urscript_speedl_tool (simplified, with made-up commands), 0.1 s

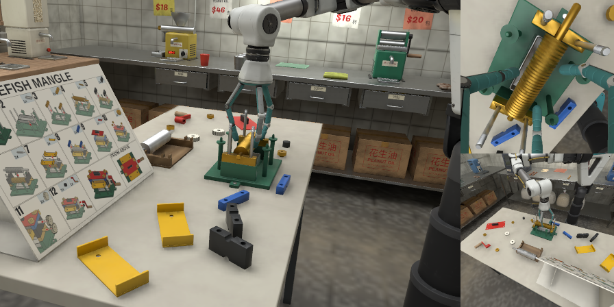R 72 320 1023, -1 100 -1, 96 0 -28, 69, tips 0 -36 202, 38 21 200, -37 21 200. Base. Camera 413, 2 34 94, 100 -6 0

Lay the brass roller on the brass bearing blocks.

speedl(in_tool([-0.076, 0.013, -0.224, 0.00, -0.01, -0.21]), a=5)
rq_move(134)
set_thumb([0.000, 0.024, 0.004])
set_index([-0.016, -0.007, 0.001])
set_middle([0.013, -0.007, 0.000])
set_base([0.000, 0.000, 0.00])
